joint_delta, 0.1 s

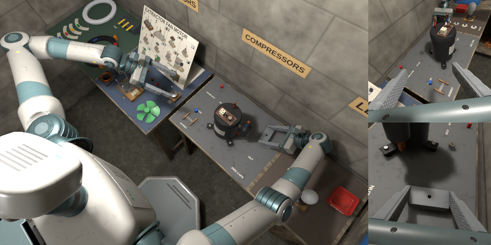R joints 51 18 -29 38 -102 90 -99, 716 -182 27, -11 70 -71, 99 15 0, 83. L joints 87 82 -100 134 -98 29 -3, 510 249 287, 46 -64 -61, -81 -58 0, 100. Torso joints 782. Base. Camera 236 -220 1068, 22 34 -91, 70 -70 -10

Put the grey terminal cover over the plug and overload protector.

R502499499495500500498490 B500500500
